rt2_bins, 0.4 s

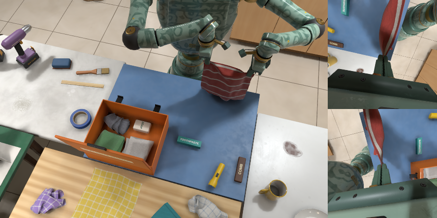R 339 48 334, 2 13 -99, 98 -20 -1, 2. L 380 237 307, -3 -14 -99, -98 20 0, 2. Base. Camera 1149 -86 1368, -47 -4 -88, -5 100 -2

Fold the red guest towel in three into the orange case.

0 139 126 118 128 128 128 255 139 126 118 128 128 128 251 128 128 128
